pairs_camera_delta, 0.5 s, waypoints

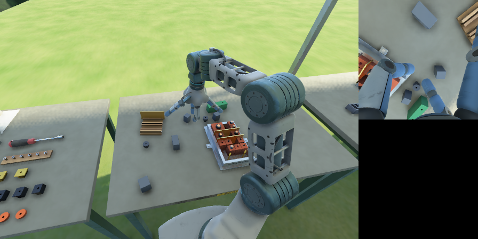R 68 -22 750, 0 69 73, -10 -72 68, 27, tips 0 -23 157, 124 0 138, 0 23 158, -123 0 139. Base. Camera 651, 0 -70 -71

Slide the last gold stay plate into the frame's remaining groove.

position x=-183 y=-51 z=+62 rotation rx=-0.6 ry=+3.3 rz=+3.5 grip=+1 thumb thumb_x=+0 thumb_y=+0 thumb_z=+0 index index_x=-1 index_y=+0 index_z=+1 middle middle_x=+0 middle_y=+0 middle_z=+0 ring ring_x=+0 ring_y=+0 ring_z=+0 | base forward=+0 left=+0 turn_left=+0.0
